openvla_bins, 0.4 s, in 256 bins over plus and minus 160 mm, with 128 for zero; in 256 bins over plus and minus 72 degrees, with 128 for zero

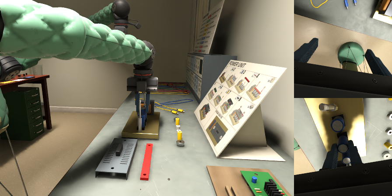R -17 42 747, -1 97 24, 100 3 -8, 24. L -129 -233 1000, -1 97 25, -4 25 -97, 110. Camera 1107, 1 -97 -24

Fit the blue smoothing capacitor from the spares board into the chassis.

128 130 129 128 128 128 1 128 128 128 128 128 128 254
